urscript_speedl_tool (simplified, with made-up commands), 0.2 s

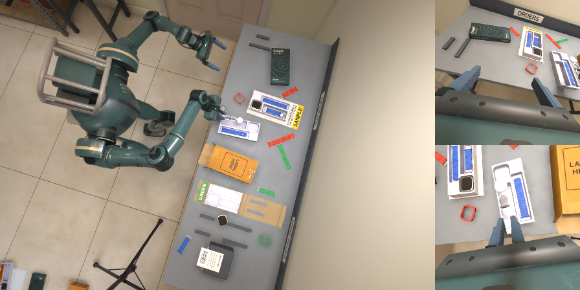R 26 1141 358, 50 86 -11, -22 0 -98, 15. L 17 1100 640, 80 57 -21, -26 0 -97, 110. Base. Camera 1243, 0 98 18, 100 0 0

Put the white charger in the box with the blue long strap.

right: speedl(in_tool([-0.045, 0.003, 0.085, 0.00, 0.04, 0.01]), a=5)
right: rq_move(232)
left: speedl(in_tool([0.000, 0.000, 0.000, 0.00, 0.00, 0.00]), a=5)
left: rq_move(0)
set_base([-0.001, 0.001, 0.00])
